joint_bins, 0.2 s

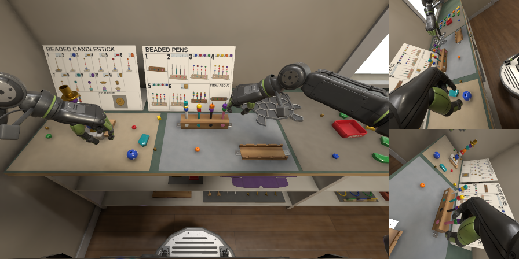R joints 83 51 -85 95 101 -50 -46, 539 -161 146, 27 0 -96, 18 98 5, 19, tips 15 23 125, 15 71 125, 6 44 74, -10 40 66, -21 39 60. L joints 28 61 -7 116 97 -91 -33, 383 280 180, 0 0 -100, -35 94 0, 14, tips 15 -27 124, 15 -67 126, 6 -44 74, -10 -40 66, -22 -39 60. Torso joints 402. Base. Head 0 50. Camera 100 1 564, 64 0 -77, 0 -100 0

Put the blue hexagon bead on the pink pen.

123 152 129 134 133 128 128 50 128 128 128 128 128 128 128 128 128 128 128 128 128 128 128 128 128 128 128 128 128 128 34 128 128 128 128 128 128 128 128 128 128 128 128 128 128 128 128 128 128 128 128 128
